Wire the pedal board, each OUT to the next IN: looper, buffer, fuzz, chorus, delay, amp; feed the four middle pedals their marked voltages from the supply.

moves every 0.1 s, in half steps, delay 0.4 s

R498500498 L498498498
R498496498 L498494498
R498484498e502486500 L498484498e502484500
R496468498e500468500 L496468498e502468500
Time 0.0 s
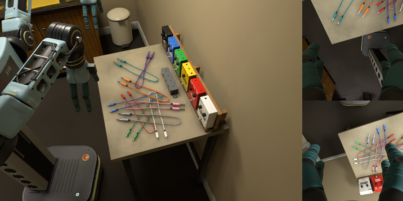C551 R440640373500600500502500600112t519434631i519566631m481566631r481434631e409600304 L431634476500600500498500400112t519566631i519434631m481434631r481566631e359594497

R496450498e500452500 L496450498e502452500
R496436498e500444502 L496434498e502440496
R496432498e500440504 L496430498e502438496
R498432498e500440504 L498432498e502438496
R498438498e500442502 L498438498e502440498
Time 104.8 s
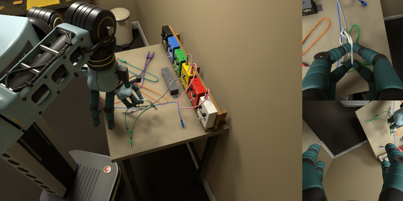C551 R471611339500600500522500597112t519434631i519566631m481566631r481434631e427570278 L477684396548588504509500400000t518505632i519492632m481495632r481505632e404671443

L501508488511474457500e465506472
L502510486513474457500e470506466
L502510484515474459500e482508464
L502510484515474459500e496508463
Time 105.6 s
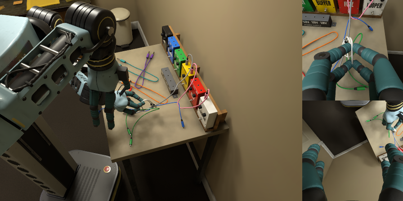C551 R470611339500600500522500597112t519434631i519566631m481566631r481434631e427570278 L479687393574560529536501407000t518505632i519492632m481495632r481505632e396672437

L499506488513484477500e469500436
hold
L498500498505498494500
hold
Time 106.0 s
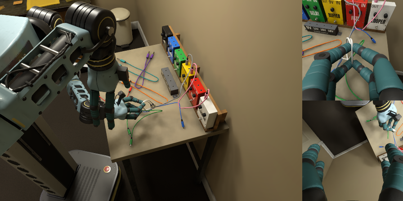C551 R471611339500600500522500597112t519434631i519566631m481566631r481434631e427570278 L480689391579540546550500413000t518505632i519492632m481495632r481505632e394674429

hold
hold
L498500500
hold
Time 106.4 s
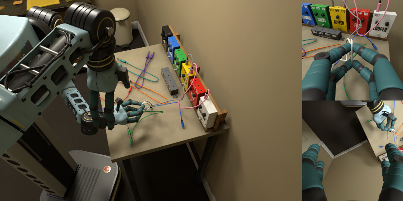C551 R470611338500600500522500597112t519434631i519566631m481566631r481434631e427570278 L480689390580532552554500416000t518505632i519492632m481495632r481505632e391673424

hold
hold
hold
hold
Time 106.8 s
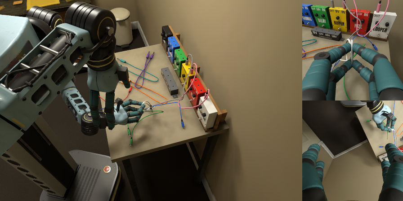C551 R470611338500600500522500597112t519434631i519566631m481566631r481434631e427570278 L480689390580531552554500416000t518505632i519492632m481495632r481505632e391673424

hold
hold
hold
hold
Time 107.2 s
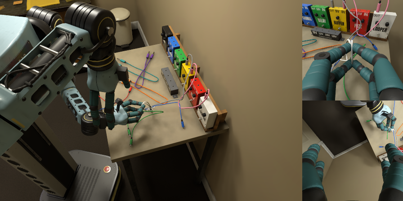C551 R470611338500600500522500597112t519434631i519566631m481566631r481434631e427570278 L480689390580531552554500416000t518505632i519492632m481495632r481505632e391673424

hold
hold
hold
hold
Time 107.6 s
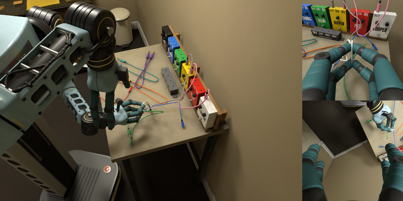C551 R470611338500600500522500597112t519434631i519566631m481566631r481434631e427570278 L480689390580531552554500416000t518505632i519492632m481495632r481505632e391673424

hold
L504496502495514506500
L510492503492528513500
L514490504490538517500
